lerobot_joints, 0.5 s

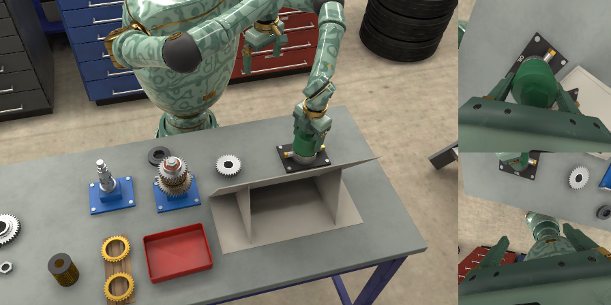R joints 126 5 -85 100 -99 112 -120, 345 51 274, 0 0 -100, 0 -100 0, 110. L joints 115 12 -120 77 137 -82 168, 548 65 86, -1 0 -100, 100 -4 -1, 78. Torso joints 296. Base. Camera 1036 -706 1105, -46 42 -78, 66 75 1
{"right_j1.pos": 125.9, "right_j2.pos": 4.5, "right_j3.pos": -85.1, "right_j4.pos": 99.9, "right_j5.pos": -98.9, "right_j6.pos": 112.2, "right_j7.pos": -119.6, "right_grip.pos": 100, "left_j1.pos": 115.3, "left_j2.pos": 11.7, "left_j3.pos": -120.1, "left_j4.pos": 77.4, "left_j5.pos": 136.7, "left_j6.pos": -81.7, "left_j7.pos": 168.2, "left_grip.pos": 71, "t1.pos": 296.1, "forward.pos": 0.0, "left.pos": 0.0, "turn_left.pos": 0.0}

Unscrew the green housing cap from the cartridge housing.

{"right_j1.pos": 125.8, "right_j2.pos": 4.6, "right_j3.pos": -85.1, "right_j4.pos": 99.9, "right_j5.pos": -98.9, "right_j6.pos": 112.1, "right_j7.pos": -119.7, "right_grip.pos": 100, "left_j1.pos": 115.7, "left_j2.pos": 11.4, "left_j3.pos": -120.0, "left_j4.pos": 76.7, "left_j5.pos": 137.5, "left_j6.pos": -82.8, "left_j7.pos": 168.2, "left_grip.pos": 92, "t1.pos": 296.4, "forward.pos": 0.0, "left.pos": 0.1, "turn_left.pos": 0.0}
